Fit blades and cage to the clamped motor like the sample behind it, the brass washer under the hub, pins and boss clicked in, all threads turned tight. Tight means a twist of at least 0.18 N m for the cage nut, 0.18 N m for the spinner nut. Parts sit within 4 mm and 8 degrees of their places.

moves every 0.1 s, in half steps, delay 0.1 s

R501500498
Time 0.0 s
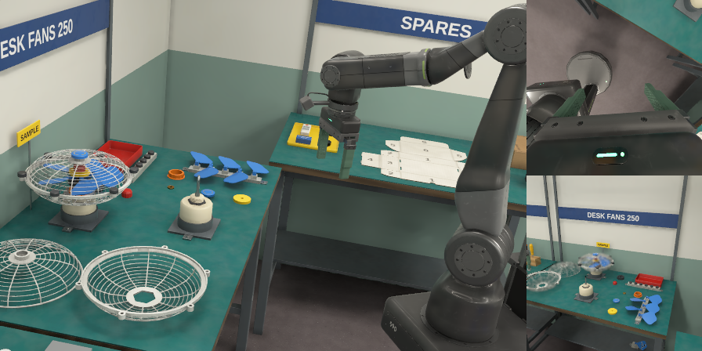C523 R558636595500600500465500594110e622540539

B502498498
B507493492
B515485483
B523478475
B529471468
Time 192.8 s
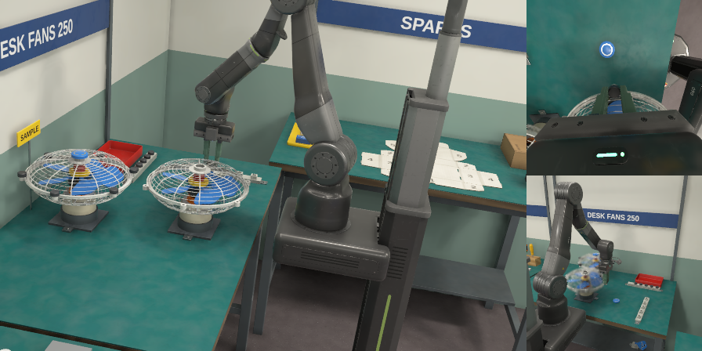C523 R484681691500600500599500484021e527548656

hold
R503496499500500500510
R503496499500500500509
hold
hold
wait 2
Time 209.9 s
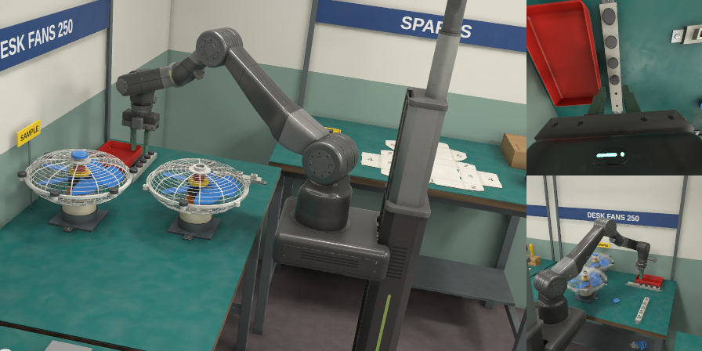C523 R422698742500600500599500484030e483594689

R503548499
R503546499
R503536499
R501524498
R501512498
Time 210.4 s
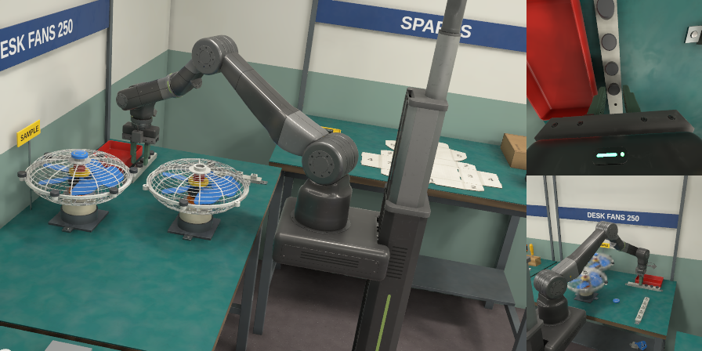C523 R423710743500600500599500484030e480600690

hold
hold
R501496498500500500470
hold
hold
hold
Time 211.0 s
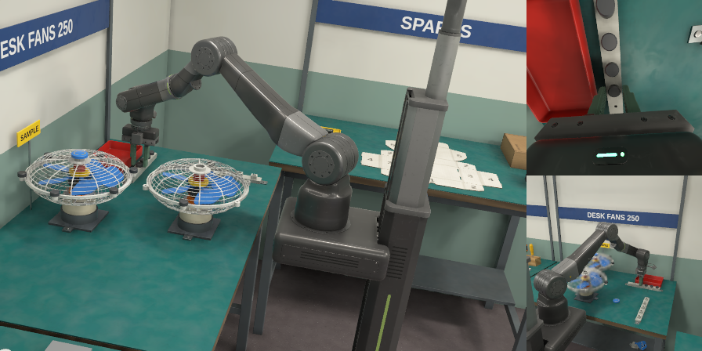C523 R423711743500600500599500484022e480601691

hold
hold
R502474496502498501500
R503448495502496501500
R508420484500490500500
R515410470498482499500
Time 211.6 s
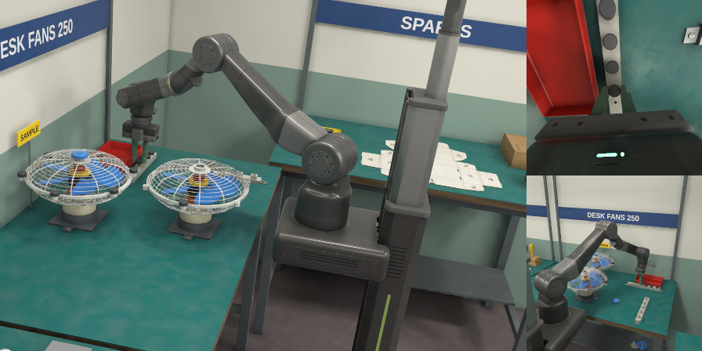C523 R423706742499600500599501485021e481597689

R522414446500474500500
R532430427500466500500
R536448415500462500500
R537464416500462500500
R538472414499464497500
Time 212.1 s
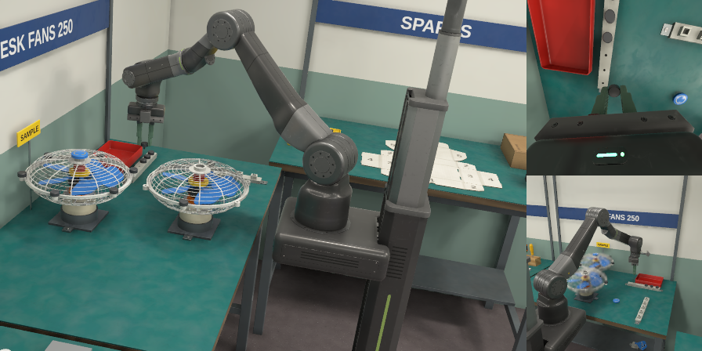C523 R429686727499600500599501511021e491577678

R536472413499464497500
R536472413500462500500
R538472414500462500500
R538472414500462500500
R538474414498462499500
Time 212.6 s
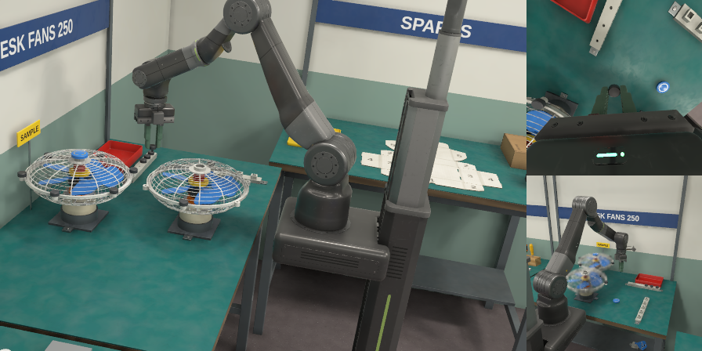C523 R439679704500600500589500545021e501563664

R538474414498462499500
R537474416500464500500
R532476427500468500500
R525480441498474499500
R514488467498484499500
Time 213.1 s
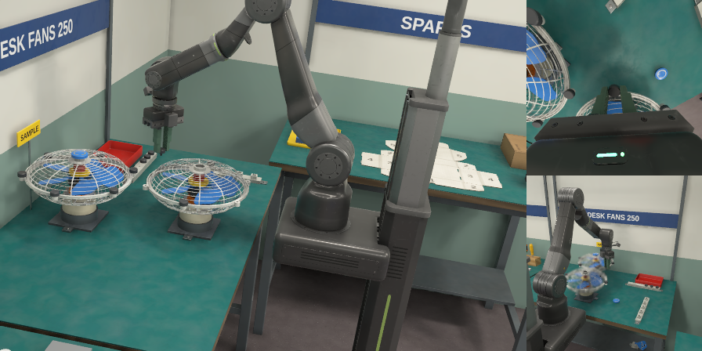C523 R448672682500600500569500573021e513554652

hold
hold
hold
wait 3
R504500502
hold
